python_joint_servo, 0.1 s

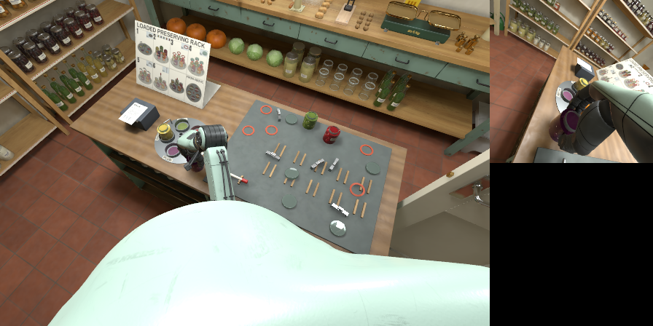R joints 5 7 109 21 -86 -32, 584 39 112, -1 0 -100, 86 51 -1, 51, tips 20 20 149, 31 91 150, 8 90 150, -14 51 68. Torso joints 726. Head -17 60. Camera 94 -19 869, 48 -14 -87, -29 -96 0
arm.servo_j([0.096, 0.130, 1.911, 0.359, -1.508, -0.553])
arm.gripper.move(0.051)
arm.move_thumb(0.020, 0.020, 0.149)
arm.move_index(0.031, 0.091, 0.150)
arm.move_middle(0.008, 0.090, 0.150)
arm.move_ring(-0.014, 0.051, 0.068)
torso.move(0.726)
head.move(-0.289, 1.050)

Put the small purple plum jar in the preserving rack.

arm.servo_j([0.035, 0.233, 1.770, 0.397, -1.483, -0.620])
arm.gripper.move(0.036)
arm.move_thumb(0.021, 0.036, 0.147)
arm.move_index(0.030, 0.083, 0.149)
arm.move_middle(0.008, 0.082, 0.148)
arm.move_ring(-0.013, 0.051, 0.068)
